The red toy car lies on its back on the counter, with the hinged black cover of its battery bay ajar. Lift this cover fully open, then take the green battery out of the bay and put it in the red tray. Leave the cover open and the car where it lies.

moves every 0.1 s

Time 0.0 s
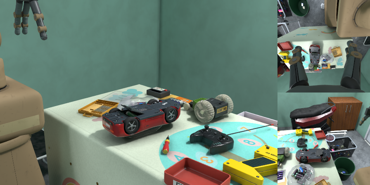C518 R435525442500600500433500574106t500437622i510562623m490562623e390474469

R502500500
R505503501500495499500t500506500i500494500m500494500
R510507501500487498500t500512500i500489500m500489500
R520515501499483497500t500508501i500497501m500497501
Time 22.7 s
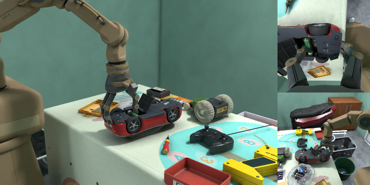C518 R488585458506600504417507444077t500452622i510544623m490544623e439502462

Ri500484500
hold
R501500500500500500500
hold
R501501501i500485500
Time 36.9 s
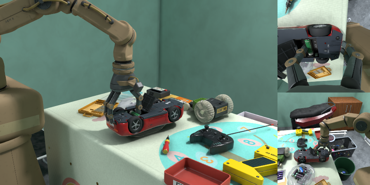C518 R490585459500600501417501444080t500452622i510546623m490546623e441507464

Rt500521499i500485500m500484500
hold
Ri500485500
Rt500520500
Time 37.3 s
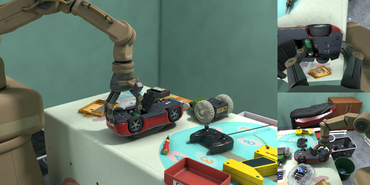C518 R490585459501600501417501444078t500453622i510546623m490546623e441507464

R500502500
R499502499
R498502499
R496502498
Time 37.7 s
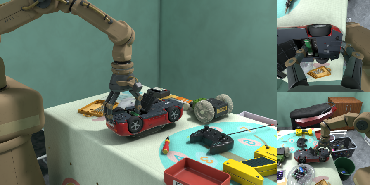C518 R489585459501600501417502444078t500452622i510545623m490545623e441506464

R496501497
R497502498
R497502499
hold
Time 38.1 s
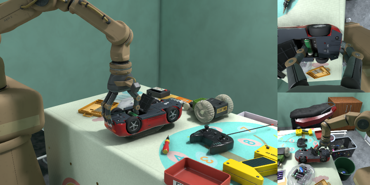C518 R488585458501600501417502444078t500452622i510545623m490545623e440505463

hold
R500502500
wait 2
R500502500499500502500t500519500i500488500m500488500
R500503500t500517500i500490500m500489500
R501503500498500502500t500516500m500490500
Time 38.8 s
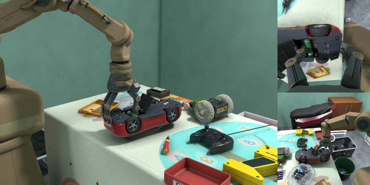C518 R488585458501600501417501444079t500452622i510545623m490545623e440505463

R501504500498500503500t500515501i500491501m500490501
Rt500514501m500490501
R500505501
R500505501498500502500
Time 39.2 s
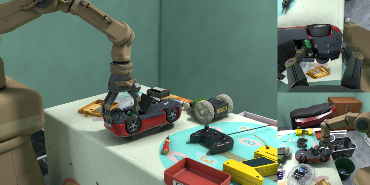C518 R488585458500600500417500444080t500452622i510546623m490546623e441506463

Rt500513501m500490501
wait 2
Rt500519500i500486500m500485500
R500504500t500524499i500482500m500482500
Rm500481500
Rt500524499i500482500
R500503500
hold
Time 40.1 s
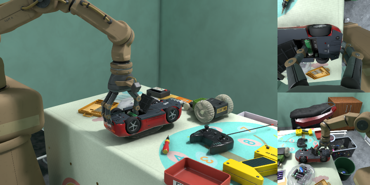C518 R488585458500600500417499444079t500453622i510546623m490546623e441506464

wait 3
R500503501500500502500
hold
R500502500
hold
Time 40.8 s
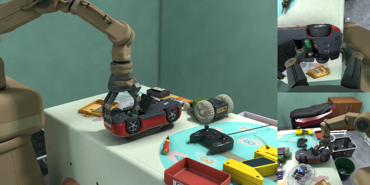C518 R488585458499600500417500444078t500453622i510546623m490546623e441506463

R500502501499500501500
hold
R500501500
R500501500499500501500
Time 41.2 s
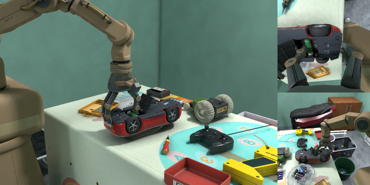C518 R488585458500600500417500444078t500453622i510545623m490545623e440506463

hold
R500501501500500501500
hold
R500502500500500500500
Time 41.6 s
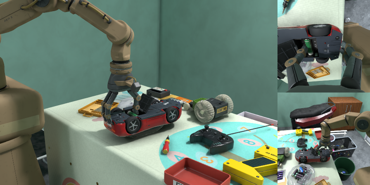C518 R488585458500600501417501444078t500453622i510545623m490545623e440505463

hold
hold
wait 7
R500500500500500500500
hold
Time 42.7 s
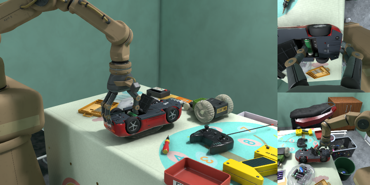C518 R488585458501600501417502444078t500453622i510545624m490545623e440504463

Rt500524499m500483500
hold
hold
hold
hold
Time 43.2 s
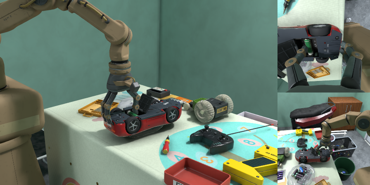C518 R488585458502600502417502444077t500453622i510545624m490545624e440504463

R501500500500500500500
hold
hold
Rm500483499
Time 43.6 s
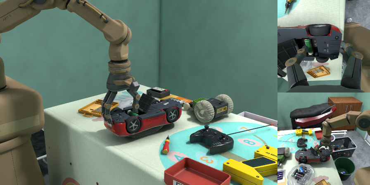C518 R488584458503600502417504444076t500454622i510545624m490545624e439504463

hold
hold
hold
hold
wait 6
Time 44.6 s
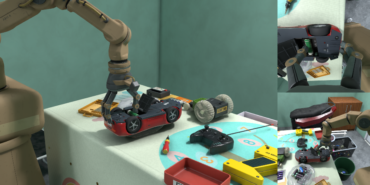C518 R488584458503600502418504444076t500454622i510545624m490545623e439503463

hold
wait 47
R500502500500500501500t500520500i500486500m500486500
Rt500518500i500488500m500488500
Rt500516500i500490500m500489500
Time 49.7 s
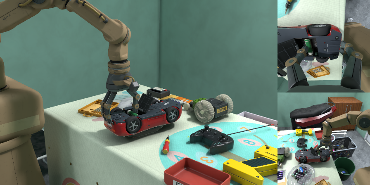C518 R488584458504600503418505444076t500454622i510545624m490545623e439503462

R500502501499500501500t500515501m500490500
Rt500514501i500491500m500491500
Rt500513501i500491500
Ri500492500m500491500
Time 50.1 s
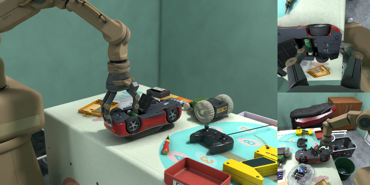C518 R488584458504600503418505444077t500454622i510545623m490545623e439503463

Rm500492500
Rt500513500
Ri500492500
R501501500
Rt500512500
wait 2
Rt500512501
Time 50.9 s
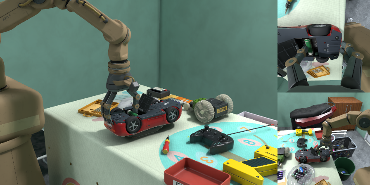C518 R488584458504600503418505444077t500454622i510545623m490545623e439503463

Ri500492500
hold
hold
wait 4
R500501500500500500500t500510500i500494500m500493500
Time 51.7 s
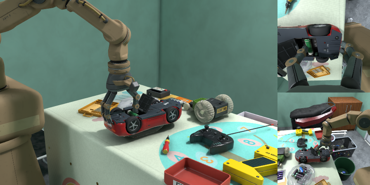C518 R488584458504600503418505444077t500454622i510545623m490545623e439503463

Rt500504500i500497500m500497500
R500500500500500500500t500499500i500501500m500501500
Rt500499500m500501500
Rt500498500i500502500m500502500
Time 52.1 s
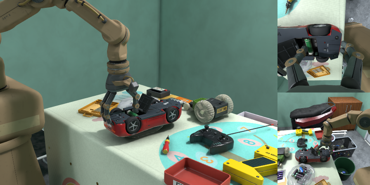C518 R488584458504600504418506444081t500452622i510547623m490547623e439502462

Rt500498500i500502500m500502500
Rt500496500i500504500m500504500
Ri500503500m500503500
Rt500498500
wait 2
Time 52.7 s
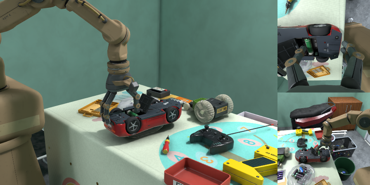C518 R488584458504600503418505444087t500448622i510550623m490550623e439503462

R501502501499500501500
R501503501498500503500
hold
R501502500499500502500
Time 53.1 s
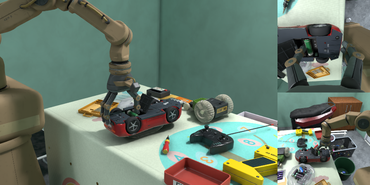C518 R488585458501600501418502443087t500448622i510550623m490550623e440504463

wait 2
Rt500501500
hold
Rt500502500i500497500m500497500
Rt500501500i500495500m500495500
Ri500495500m500495500
Ri500495500m500495500
Rt500504501i500498501m500497501
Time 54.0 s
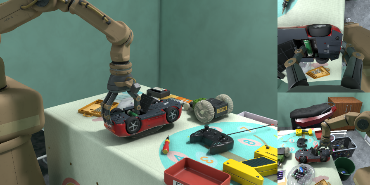C518 R488585458501600501418501443084t500448622i510546623m490546623e440505463

Rt500510501i500494501m500494501
Rt500516501i500490501m500490501
hold
Rt500515501i500488500m500488500
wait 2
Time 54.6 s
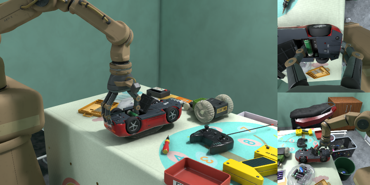C518 R488585458501600501418501443081t500450622i510545623m490545623e440505463

hold
R500500501500500500500
R500500501501500499500
hold
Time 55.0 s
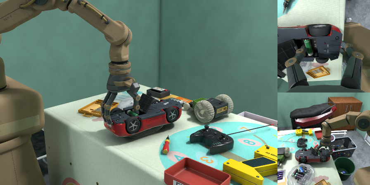C518 R488585458502600502418503444080t500451622i510545623m490545623e440504463

R501500500500500499500
R501500500500500499500
hold
hold
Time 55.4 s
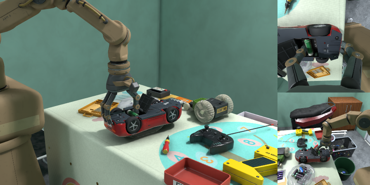C518 R488585458504600503418505444079t500451622i510545623m490545623e439503463

hold
R501500500500500500500
hold
hold
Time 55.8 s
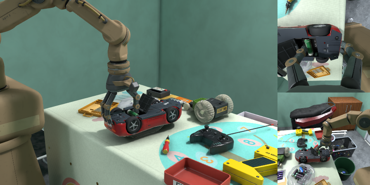C518 R488585458504600503418505444079t500451622i510545623m490545623e439503462

hold
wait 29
R501501501500500500500
hold
R500501500500500500500
